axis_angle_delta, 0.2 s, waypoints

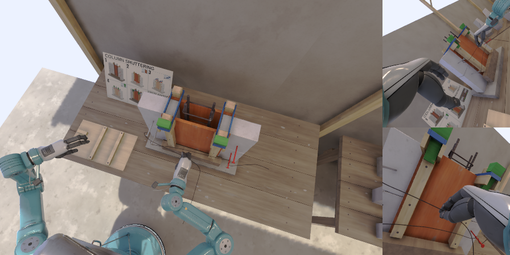R 662 -185 276, 65 17 -74, 75 -29 59, 0, tips 15 44 124, 22 51 125, 4 47 125. L 556 236 363, 50 -28 -82, -57 61 -56, 66, tips 15 -6 125, 21 -87 126, 4 -87 126. Base. Camera 459 -261 1203, 35 8 -93, 29 -96 2

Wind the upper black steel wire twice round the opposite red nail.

right position: -0.3 -3.2 0.1; rotation: -0.11 0.91 0.40 10.5; thumb: 0.2 1.4 -0.5; index: -0.2 -0.9 -0.4; middle: 0.0 -0.3 -0.1
left position: 0.0 0.0 0.0; rotation: 0.77 0.39 0.51 0.1; gripper: 6.6; thumb: 0.0 0.1 0.0; index: 0.0 0.0 0.0; middle: 0.0 0.0 0.0
base: 0.0 0.0 0.0
